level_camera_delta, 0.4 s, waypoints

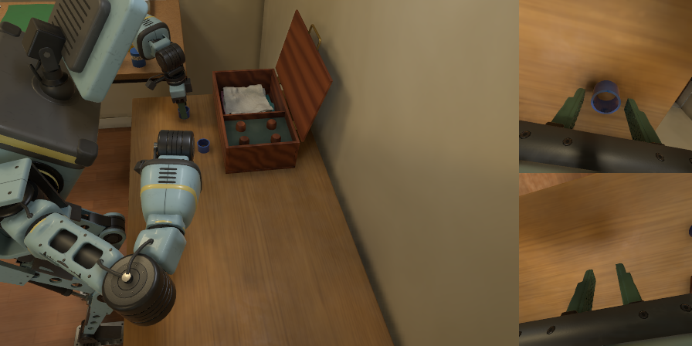R -132 819 610, 0 100 0, -17 0 98, 32. L -200 928 1116, 13 99 2, -16 0 99, 60. Base. Camera 959, 5 74 67, 100 -7 0

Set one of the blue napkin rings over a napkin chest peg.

R500500500 L500506500500500500500 B500500500
